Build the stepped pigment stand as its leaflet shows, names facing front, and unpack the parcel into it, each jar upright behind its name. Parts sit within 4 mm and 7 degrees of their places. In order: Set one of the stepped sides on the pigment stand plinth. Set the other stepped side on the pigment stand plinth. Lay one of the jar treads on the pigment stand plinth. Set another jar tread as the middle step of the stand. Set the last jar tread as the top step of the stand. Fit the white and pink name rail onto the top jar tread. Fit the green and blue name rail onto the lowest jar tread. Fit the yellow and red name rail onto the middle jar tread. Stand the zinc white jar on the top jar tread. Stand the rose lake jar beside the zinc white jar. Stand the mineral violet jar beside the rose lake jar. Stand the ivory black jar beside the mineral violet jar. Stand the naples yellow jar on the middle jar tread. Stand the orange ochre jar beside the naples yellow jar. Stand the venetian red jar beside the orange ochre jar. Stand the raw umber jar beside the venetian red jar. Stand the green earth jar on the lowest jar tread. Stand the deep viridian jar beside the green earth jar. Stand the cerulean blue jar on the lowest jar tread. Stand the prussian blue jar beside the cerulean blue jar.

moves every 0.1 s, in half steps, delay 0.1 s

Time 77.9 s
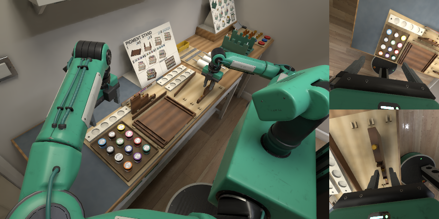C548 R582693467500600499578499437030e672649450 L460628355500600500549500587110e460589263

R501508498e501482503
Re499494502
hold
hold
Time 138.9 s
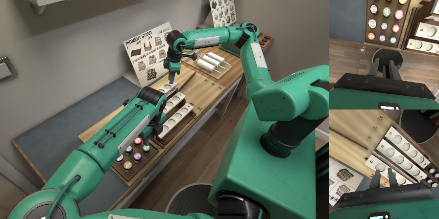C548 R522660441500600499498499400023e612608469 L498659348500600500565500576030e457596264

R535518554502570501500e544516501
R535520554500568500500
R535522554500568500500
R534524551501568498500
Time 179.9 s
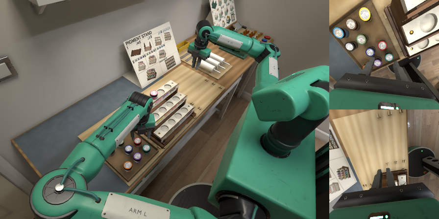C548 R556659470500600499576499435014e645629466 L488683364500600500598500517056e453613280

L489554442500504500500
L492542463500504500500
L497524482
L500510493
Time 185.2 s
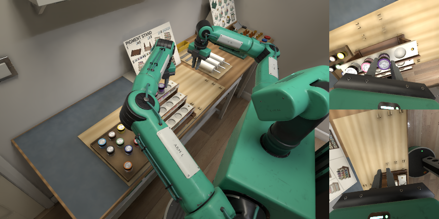C548 R556659470500600499576499435014e645629467 L510664431500600499594500533037e490608339

hold
hold
hold
L500506496
L500514496
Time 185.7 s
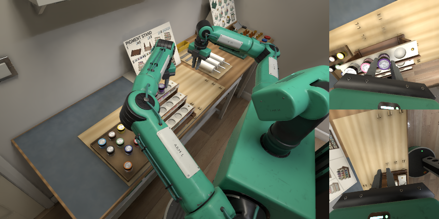C548 R556659470500600499576499435014e645629467 L510665431500600499594500533037e489609339

L499514497
L499508497502500501511
hold
L501502498500500500500
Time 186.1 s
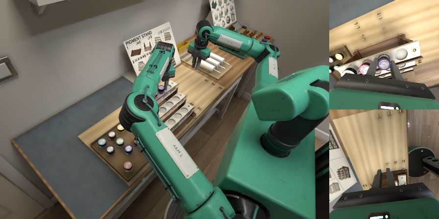C548 R556659470500600499576499435014e645629467 L510667431500600500594500533048e489610339

hold
L502498497
hold
hold
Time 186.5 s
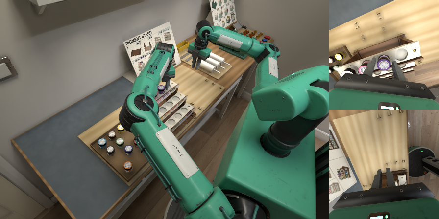C548 R556659470500600499576499435014e645629467 L510668431500600499594500533048e489610339

hold
L499480497
R500496496500500500540 L499462494
R498484492500500500540 L492450479e495472485
R491470485502498501534 L479444457e478464468
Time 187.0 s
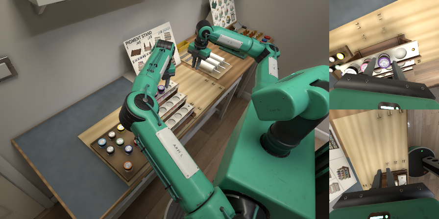C548 R556659470500600499576499435022e645629467 L510664431500600500594500533048e489608339

R468462464502492501500e463472510 L464450433e455468447
R447462442501488498500 L453464415e441474431
R433470429501488498500 L447476407e437480419
R429482424500486500500 L448482405e439488416
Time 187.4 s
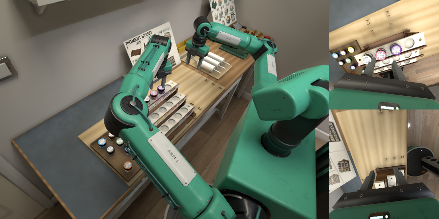C548 R549652463500600500579500438056e637623469 L502654418499600500594501533048e479600327

R432492423499486502500 L451486404e445492414
R432496423499486502500 L451490404e450496413
R430500422500486500500 L447494402e454500411
R428502423500486500500 L447496402e458504408
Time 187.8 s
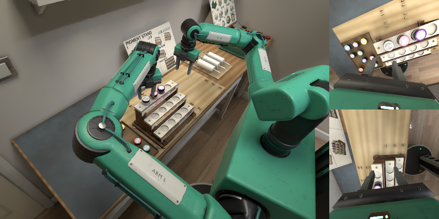C548 R534650446500600500585499447056e621616471 L491651397500600500595500533048e467597306

R429506421500486500500 L447498402e463506407
R430508422499486502500 L447498402e469508406
R430510422499484502500 L446498404e474510404
R431510425499484502500 L448500405e479512405
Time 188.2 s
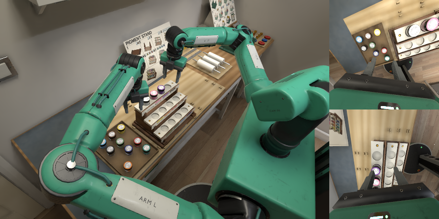C548 R516652427501600500591499458056e595609468 L477651374500600500594500533048e457599279

R431514425500486500500 L448502405e483516405
R429516424500486500500 L448504405e489518404
R429518424499486502500 L448504405e494520407
R431520425499486502500 L448504405e499520406
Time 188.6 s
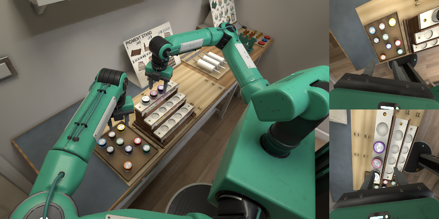C548 R502655413501600500594499467056e579607463 L467651355500600500595500533048e455601262

R433522426500486500500 L449504403e504522409
R433524426499486502500 L448506405e508524411
R434526427501486503500 L449506408e512526416
R435530430501486503500 L451508407e517526419
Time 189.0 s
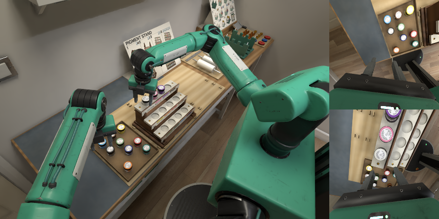C548 R484661394501600499598499479056e554607451 L453653332500600500595500533048e457607236

R435534430500486500500 L450508406e520526421
R435534430500488500500 L449508408e523526425
R437540431499488502500 L451510411e524524435
R439546435499488502500 L455510416
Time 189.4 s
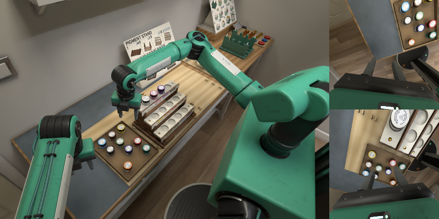C548 R469669378502600500599498489056e538611437 L442655311500600500595500533048e463613218

R443552439499488502500 L465510434
R446556443501488503500 L476510455
R454568453501490503500 L488508478
R464574464499492502500 L499504494
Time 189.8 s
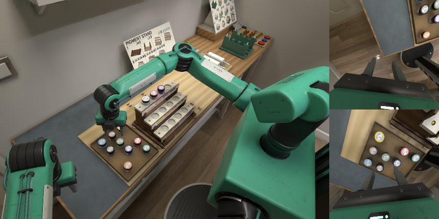C548 R457682364501600500600499498056e526620424 L434658298500600500594500533048e466617211

R481564481 L503502502
R496548495
R502528501
R502512501 L504498500
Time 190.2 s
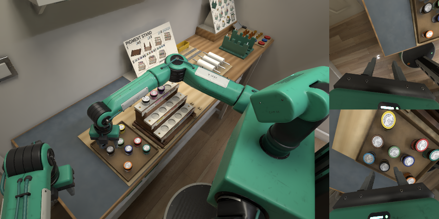C548 R453694360501600499600499501056e523626420 L434659298500600500594500533048e466617211

R502504501
hold
hold
hold
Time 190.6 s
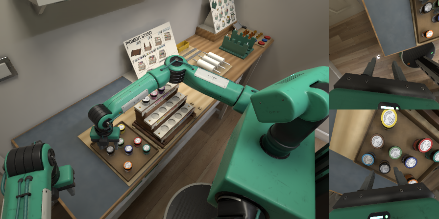C548 R453696360501600499600499501056e523627420 L434659297500600500594500533048e466617211

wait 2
R505498503 L504496505
hold
L505498503
R503498502
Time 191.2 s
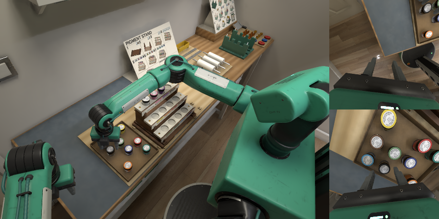C548 R453696360501600499600499501056e523627421 L434659298500600500594500533048e466617211

hold
hold
R502506501
R503514502
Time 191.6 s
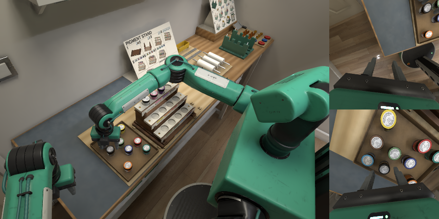C548 R453697360501600499600499501056e523627421 L434659298500600500594500533048e466617211

R504522500
R502528501
R502522501
R503512499
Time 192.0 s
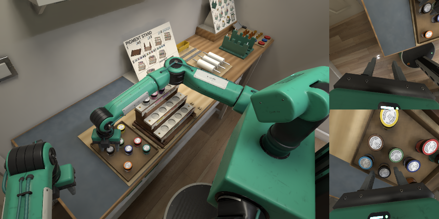C548 R453702360501600499600499501056e523630421 L434659298500600500594500533048e466617211

hold
hold
R503498502500498500460
R503498502500498500460
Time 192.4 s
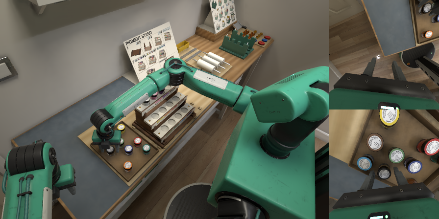C548 R453703360501600499600499501052e523630421 L434659298500600500594500533048e466617211

R502498501500500500460
R502498501500500500490
R503498499500500500490
R503498499500500500490
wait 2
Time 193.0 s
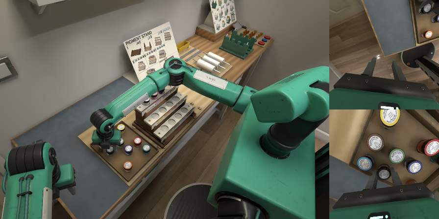C548 R453703360501600500600499501037e523630420 L434659298500600500594500533048e466617211

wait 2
R503482502
R505462503
R510434511
R518412520500498500500
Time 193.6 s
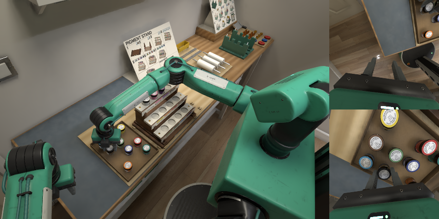C548 R454698361501600500600499502037e524626422 L434659298500600500594500533048e466617211

R530406535500496500500
R542412547500496500500
R548420555500494500500
R552428560500492500500e550460552
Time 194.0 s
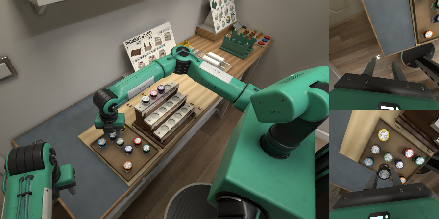C548 R460678369500600500600500504037e532616432 L435659298500600500594500533048e466617211

R556434565500492500500e555462552
R559438569501492498500
R561444573499492497500
R562450575498492499500
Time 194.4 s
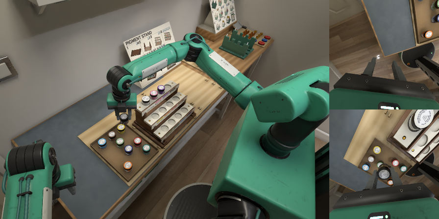C548 R472664384500600500599500511037e546609445 L435659298500600500594500533048e466617211

R563454576500492500500
R565458577501492498500
R567462579501490498500
R567466581501490498500e580494542
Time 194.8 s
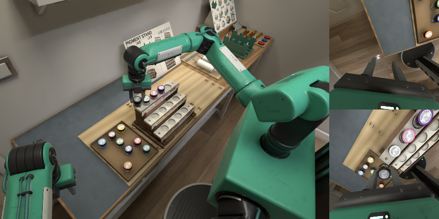C548 R483655398500600499599500516037e558607454 L435659298500600500594500533048e466617211

R567470581501492498500
R567476581500492500500
R569484582500490500500
R569492582500490500500
